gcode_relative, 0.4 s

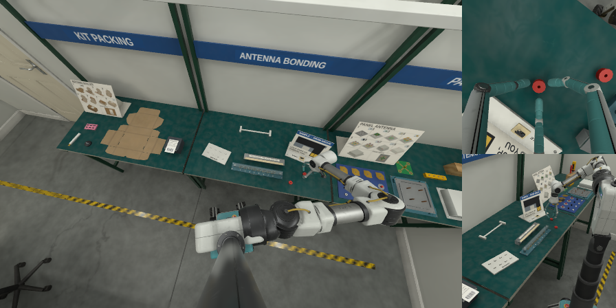R 296 -630 30, 0 0 -100, 34 94 0, 39, tips 0 -26 199, 23 13 199, -22 13 199. Base. Camera 35 -22 1159, 41 -6 -91, -16 -99 -1

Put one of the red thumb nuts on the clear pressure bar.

G91 G1 X0.4 Y-0.5 Z-6.3 A0.0 B0.0 C0.0 S39.5
